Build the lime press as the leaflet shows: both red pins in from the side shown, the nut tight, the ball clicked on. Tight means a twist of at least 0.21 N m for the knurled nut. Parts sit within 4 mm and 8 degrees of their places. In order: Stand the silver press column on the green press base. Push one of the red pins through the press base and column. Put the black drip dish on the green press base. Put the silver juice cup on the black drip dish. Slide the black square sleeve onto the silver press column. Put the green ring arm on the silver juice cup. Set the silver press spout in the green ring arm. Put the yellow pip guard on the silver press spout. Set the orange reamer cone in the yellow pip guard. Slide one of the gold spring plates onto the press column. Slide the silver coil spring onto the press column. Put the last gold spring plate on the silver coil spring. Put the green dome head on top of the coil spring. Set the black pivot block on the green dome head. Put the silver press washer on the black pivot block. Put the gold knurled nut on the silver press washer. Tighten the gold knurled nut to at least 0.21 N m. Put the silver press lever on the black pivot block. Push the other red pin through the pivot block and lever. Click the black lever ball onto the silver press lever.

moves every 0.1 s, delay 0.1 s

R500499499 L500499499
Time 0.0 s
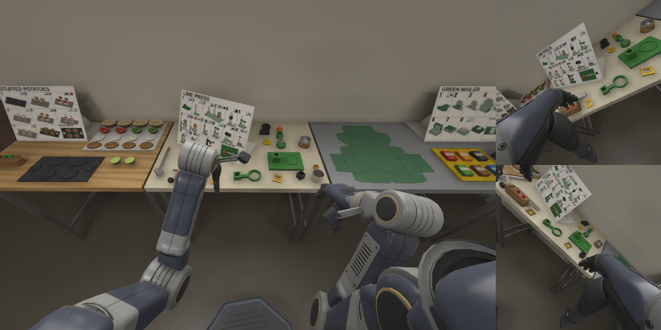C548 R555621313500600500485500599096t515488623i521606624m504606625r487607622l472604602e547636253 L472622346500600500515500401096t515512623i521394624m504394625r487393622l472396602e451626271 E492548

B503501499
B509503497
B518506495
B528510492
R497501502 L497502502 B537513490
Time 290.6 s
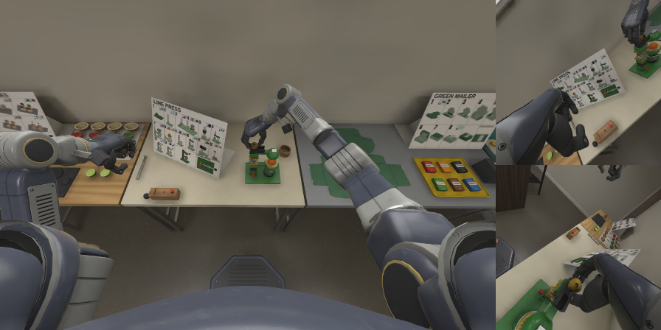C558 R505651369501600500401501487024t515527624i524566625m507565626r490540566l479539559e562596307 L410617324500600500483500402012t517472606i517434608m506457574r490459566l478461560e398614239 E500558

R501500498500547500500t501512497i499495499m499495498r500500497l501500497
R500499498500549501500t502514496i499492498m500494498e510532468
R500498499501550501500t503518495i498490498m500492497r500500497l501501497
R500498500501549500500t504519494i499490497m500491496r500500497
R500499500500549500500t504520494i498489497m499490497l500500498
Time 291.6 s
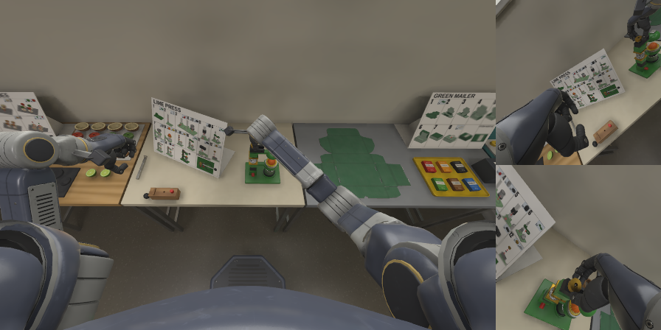C558 R506651369499600499514501599019t513529624i524565625m506561624r490540558l479540552e560617289 L409617324500600500483500402012t517472606i517434608m506457574r490459566l478461560e398614240 E500558

R501499501500554499500t504506498i500498499m500501500l500501499e458479524
R501499501500553499500t505505499i500499500m500502501r500501500l500500501
R502499501500551499500t505505499i500501500r500501502l500500502
R502499500499547499500t505510498i500499500m500498499
R502499499499541499500t502512498r500501500l501500500
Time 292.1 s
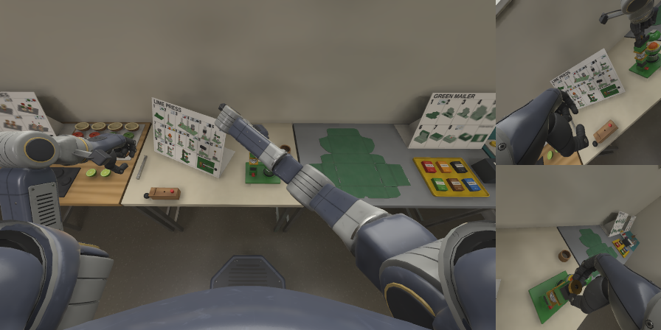C558 R506652369499600501590500544024t514525625i523564625m506563625r490542558l478541553e539607299 L410617324500600500483500402012t517472606i517434608m506457574r490459566l478461560e398614240 E500558

R502499498499525499500t502513497i500498499r500501498
R503499498499509500500m500496499l500501498
Ri500498500
R503499498m500495498
Rt503510498
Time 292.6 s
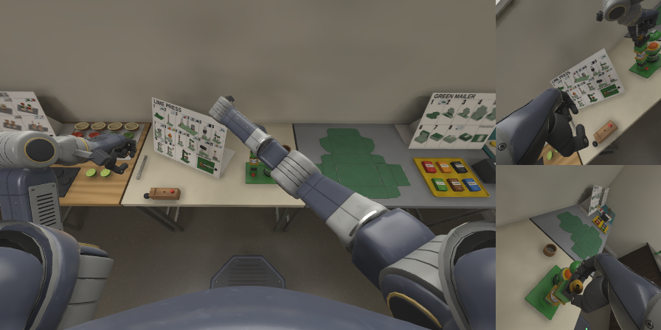C558 R506652369500600500599500515021t513527624i523563625m506563625r490543557l478542551e528597303 L410617324500600500483500402012t517472606i517434608m506457574r490459566l478461560e398614240 E500558

R502499498500499499500t501505499i500500499m500498499
R502499498500497499500t499500500i500501499m500501500
R502499499499483500500t500498500i500503500m500502500
R502499500499466500500t500497500i500504500m500504500
R502500498499456500500i500502500e541530487
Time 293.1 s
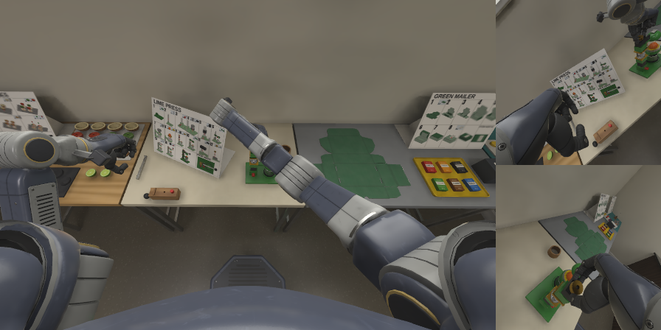C558 R507651369500600500594500533026t513524625i524565624m506565625r490543556l478542551e531601301 L410617324500600500483500402012t517472606i517434608m506457574r490459566l478461560e399614240 E500558

R501500497500451500500
R500500498500448500500
R500499499500448500500
R499499499500448500500e538513482
R499500499500447500500i500501500m500502500r500499502l500499501
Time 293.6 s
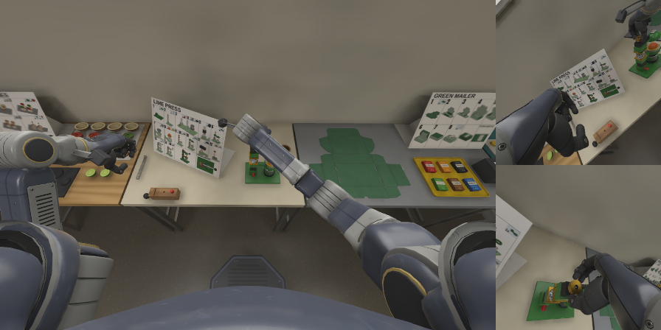C558 R506651369500600500529500596029t513523624i524566624m506567625r490543556l478542551e553615292 L410616324500600500483500402012t517472606i517434608m506457574r490459566l478461560e398614240 E500558

R500500499500447501500t501501500i500502501l501498505
R500499499500449501500i500503501r500498506l500499503
R501499499500450501500r500500504l501499505
R501499499499451501500r500499503l501499504
R501499499499452501500t501500500i500501500r500500502
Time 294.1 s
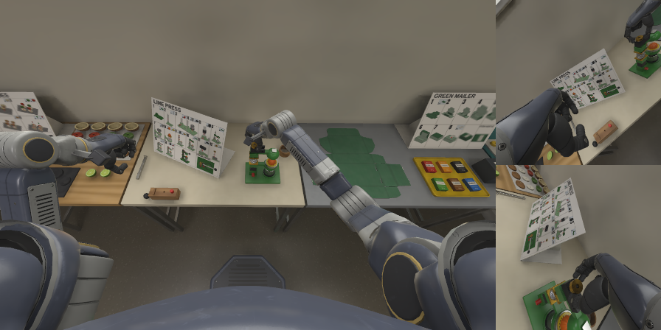C558 R505652369501600500438501578031t514523624i524569625m506569625r490541562l478540556e568616288 L409617324500600500483500402012t517472606i517434608m506457574r490459566l478461560e398614240 E500558

R500499499499451501500r500500502l500500502
R500498499499450501500r500500502l500500502
R500498499500451501500r500500502
R500498499500454501500
R500497498500468501500r500499501
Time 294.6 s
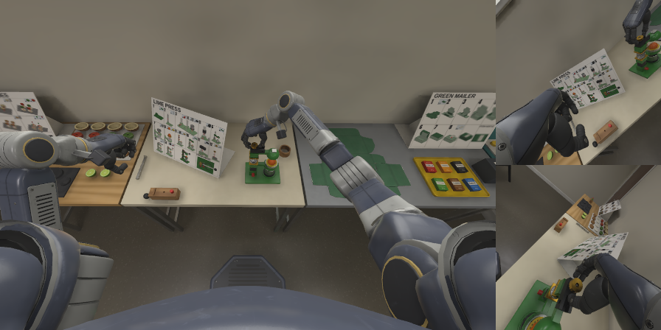C558 R505652369501600500400501498031t515524624i524570625m506569625r490541565l479539560e566603302 L409617324500600500483500402012t517472606i517434608m506457574r490459566l478461560e398614240 E500558

R499497498500486501500
hold
R502499498
hold
hold
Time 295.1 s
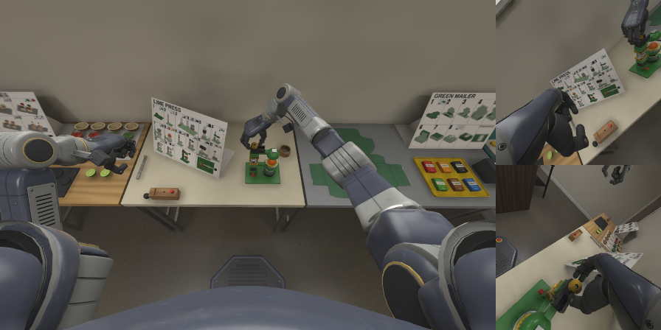C558 R505651368500600500402500478031t515524624i524570625m506569625r490540566l479539560e560596308 L409617324500600500483500402012t517472606i517434608m506457574r490459566l478461560e398614240 E500558

R501499499500502500500t500505500i500496500m500495500
R501499499500506500500
R502500499500522500500t500505500i500496500e519515486
R502500499500539500500t500503499i499500500m500500499
R501500498500546500500t501511497i499497499m500497498r500501498l500500498
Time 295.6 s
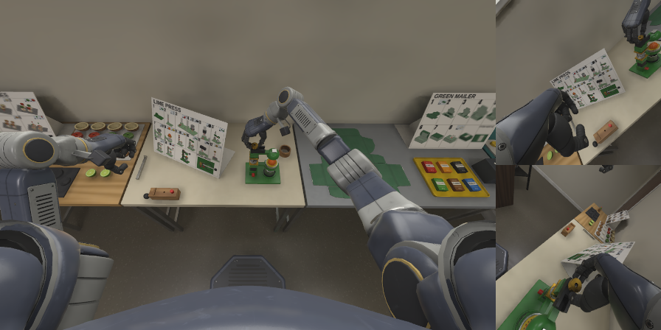C558 R506652369501600500400501501023t515527625i524566625m506565625r490540566l479539560e564599305 L410617324500600500483500402012t517472606i517434608m506457574r490459566l478461560e398615239 E500558

R500499498500548501500t503518494i499493497m500494497r500500497
R500498499501548501500t503519494i499490497m500493497r500500497l501500497
R500498500501548500500t504519494i499489497m500492497r500500497
R500498500500549500500t504521493i498488497m499490497r500500497l501501497
R500498500500550500500r500500497
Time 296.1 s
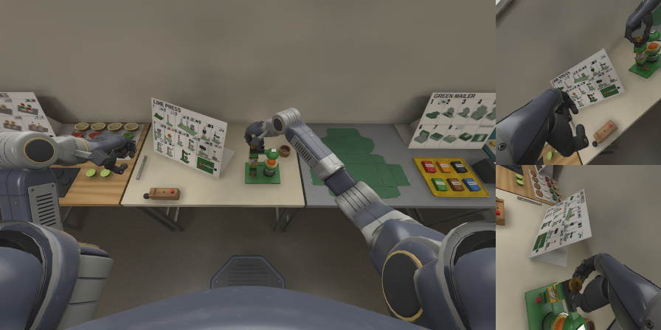C558 R506652369500600499439500579020t514530624i524566625m507564624r490540562l479539557e570614290 L409617324500600500483500402012t517472606i517434608m506457574r490459566l478461560e398615240 E500558

R500498501501550499500t504520494m499492497r500500497l500500498e478506501
R501498501501552499500t504518495i499491498m500494498r500501497l500500498
R502498501500553499500t503516495i499493498m500495498l500500498
R502499501500553499500t503514497i500495499m500497499r500501498l500501498
R502498501501554499500t503511497i499496499m500498499l500501498e459480524
